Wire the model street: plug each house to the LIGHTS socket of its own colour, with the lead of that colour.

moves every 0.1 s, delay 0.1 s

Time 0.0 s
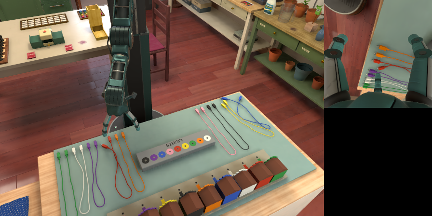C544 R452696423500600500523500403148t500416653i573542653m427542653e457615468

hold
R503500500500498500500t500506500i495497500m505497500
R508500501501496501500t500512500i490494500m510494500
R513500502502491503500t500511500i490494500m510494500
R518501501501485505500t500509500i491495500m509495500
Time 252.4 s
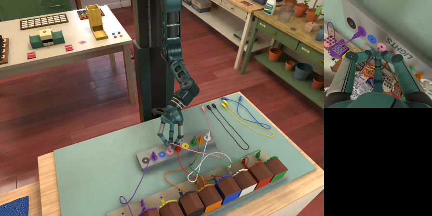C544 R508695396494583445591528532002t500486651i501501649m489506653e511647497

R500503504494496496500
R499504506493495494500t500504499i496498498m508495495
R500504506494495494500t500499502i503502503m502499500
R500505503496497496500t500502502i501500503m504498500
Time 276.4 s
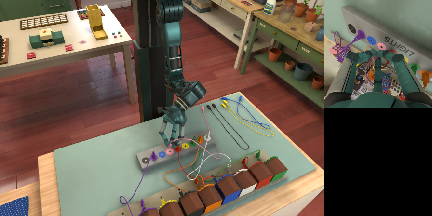C544 R509695396485583446595528516006t500487652i506503653m488507652e516684484

R501508502489500503500
R501507502489500502500
R500507502490500503500
R500508501491500503500
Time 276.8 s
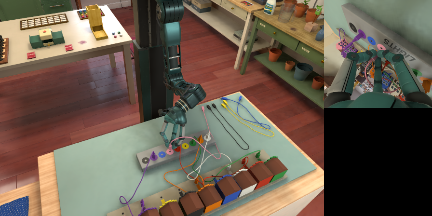C544 R509698396482573434593534511006t500487652i506503653m488507652e514686492

R501508501494499502500
R501506500t500510495i485491490m515491492
R501504500t500512494i484490488m517490490
R501504500t500513493i482490487m518490489
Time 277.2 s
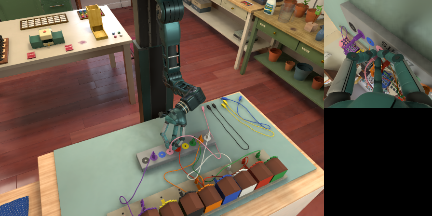C544 R509700396481567429593537509005t500488652i505503653m488507652e512687497

R498504500
R496503501
R498503500
R501503499
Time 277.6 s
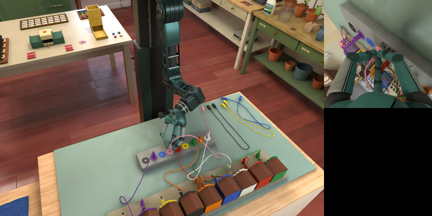C544 R509700396481567428593537509005t500488651i505503652m488507652e512687497

R501504499
R498504499
R498506499
R499507498
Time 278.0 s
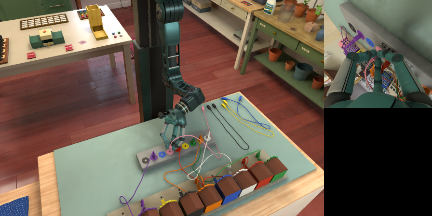C544 R509701396481567428593537509004t500488651i505503652m488507652e512687497

hold
hold
hold
R500504500
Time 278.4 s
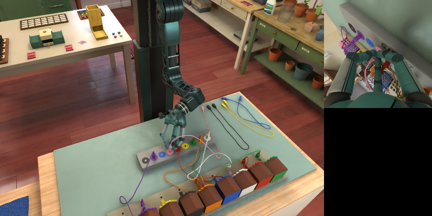C544 R509701396481567428593537509004t500488651i504503652m488507652e512687497

R501502501
R502502501
R503502502
R500502503
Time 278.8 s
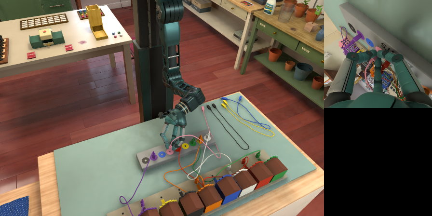C544 R509701396480567428593537509004t500488651i505503652m488507652e512687497

R498502502
R499502501
R501503500
R500503499
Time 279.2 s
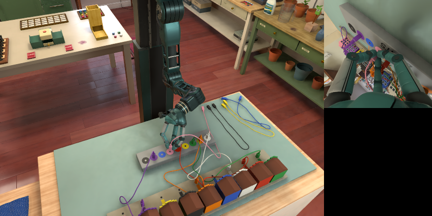C544 R509701396480567428592537509004t500488651i505503652m488507652e512687498

R499504499
R499505499
R499506498
hold
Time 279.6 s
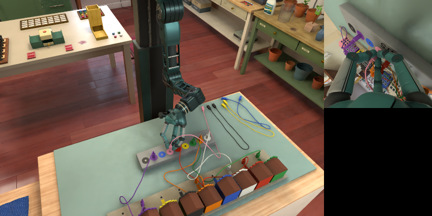C544 R509701396480567428593537509004t500488651i504503652m488507652e512687498

hold
R500508499500500500500t500515492i480489485m521488487
R500511499499500500500t500518490i477487481m524486484
R500513499499500501500i476486480m525486483
